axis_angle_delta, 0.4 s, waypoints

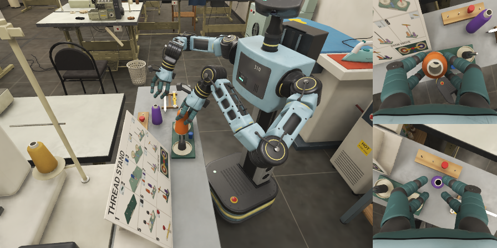R 482 -221 191, 44 2 -90, 4 -100 0, 25, tips 18 -21 131, 19 21 131, -19 21 131, -19 -20 131. L 455 26 220, 40 -27 -88, -57 -82 -1, 29, tips 19 22 130, 19 -23 130, -19 -23 130, -19 24 130. Base. Camera 725 631 754, -32 -68 -66, -91 42 1

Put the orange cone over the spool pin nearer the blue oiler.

right position: 0.0 0.1 0.0; gripper: 2.5; index: 0.0 0.0 0.0; middle: 0.0 0.0 0.0; ring: 0.0 0.0 0.0
left position: -0.1 -0.9 -6.2; rotation: 0.40 0.91 -0.12 3.9; gripper: 1.4; thumb: -0.1 -0.9 -0.2; index: 0.0 1.6 -0.5; middle: 0.0 1.6 -0.5; ring: 0.0 -1.7 -0.6
base: 0.0 0.0 0.0
